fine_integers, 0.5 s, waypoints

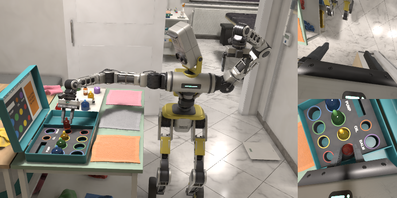R 312 -705 97, 50 -6 -87, -13 -99 0, 34. L 287 184 441, 0 0 -100, 0 100 0, 110. Base. Camera 1758 -276 955, -90 1 -43, -1 100 5
31216,-70529,9655,29966,-1885,8056,3419,28724,18403,44112,16,31405,-17,11000,0,0,0

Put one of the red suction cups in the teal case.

31115,-70487,7514,29970,-1915,8031,3141,28748,18425,44087,13,31409,-22,11000,1,-1,-2
